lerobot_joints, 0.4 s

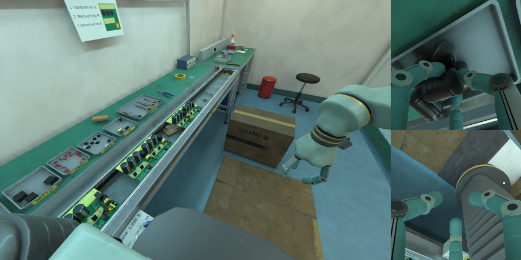R joints 124 30 -130 111 -87 74 41, 420 -163 278, 1 0 -100, -100 -5 -1, 41, tips 0 -29 146, 25 14 147, -25 14 147. L joints 104 122 -103 54 -132 105 -103, -80 812 144, -4 0 -100, 100 -6 -4, 24, tips 0 10 145, 22 -12 145, -22 -12 145. Torso joints 357. Base. Head 22 42. Camera 57 34 676, 71 28 -65, 38 -93 1
{"right_j1.pos": 123.7, "right_j2.pos": 30.4, "right_j3.pos": -129.6, "right_j4.pos": 111.2, "right_j5.pos": -87.3, "right_j6.pos": 73.9, "right_j7.pos": 41.1, "right_grip.pos": 29, "right_thumb_x.pos": 0.0, "right_thumb_y.pos": -29.0, "right_thumb_z.pos": 146.4, "right_index_x.pos": 24.5, "right_index_y.pos": 14.3, "right_index_z.pos": 146.7, "right_middle_x.pos": -24.8, "right_middle_y.pos": 14.2, "right_middle_z.pos": 147.0, "left_j1.pos": 104.1, "left_j2.pos": 121.6, "left_j3.pos": -102.6, "left_j4.pos": 53.6, "left_j5.pos": -132.2, "left_j6.pos": 104.8, "left_j7.pos": -103.0, "left_grip.pos": 17, "left_thumb_x.pos": 0.0, "left_thumb_y.pos": 9.8, "left_thumb_z.pos": 144.5, "left_index_x.pos": 22.2, "left_index_y.pos": -12.1, "left_index_z.pos": 145.5, "left_middle_x.pos": -21.9, "left_middle_y.pos": -11.7, "left_middle_z.pos": 145.3, "t1.pos": 357.5, "forward.pos": 0.0, "left.pos": 0.0, "turn_left.pos": 0.0, "pan.pos": 22.1, "tilt.pos": 42.1}

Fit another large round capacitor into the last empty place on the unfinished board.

{"right_j1.pos": 123.8, "right_j2.pos": 30.4, "right_j3.pos": -129.5, "right_j4.pos": 111.2, "right_j5.pos": -87.2, "right_j6.pos": 74.0, "right_j7.pos": 41.0, "right_grip.pos": 29, "right_thumb_x.pos": 0.0, "right_thumb_y.pos": -29.4, "right_thumb_z.pos": 146.4, "right_index_x.pos": 24.7, "right_index_y.pos": 14.6, "right_index_z.pos": 146.8, "right_middle_x.pos": -24.9, "right_middle_y.pos": 14.3, "right_middle_z.pos": 146.9, "left_j1.pos": 101.1, "left_j2.pos": 121.5, "left_j3.pos": -98.4, "left_j4.pos": 55.5, "left_j5.pos": -133.7, "left_j6.pos": 108.3, "left_j7.pos": -103.4, "left_grip.pos": 4, "left_thumb_x.pos": 0.0, "left_thumb_y.pos": -3.4, "left_thumb_z.pos": 136.8, "left_index_x.pos": -1.8, "left_index_y.pos": -0.1, "left_index_z.pos": 133.5, "left_middle_x.pos": 1.2, "left_middle_y.pos": -1.7, "left_middle_z.pos": 133.3, "t1.pos": 356.2, "forward.pos": 0.0, "left.pos": 0.0, "turn_left.pos": 0.0, "pan.pos": 22.0, "tilt.pos": 42.1}
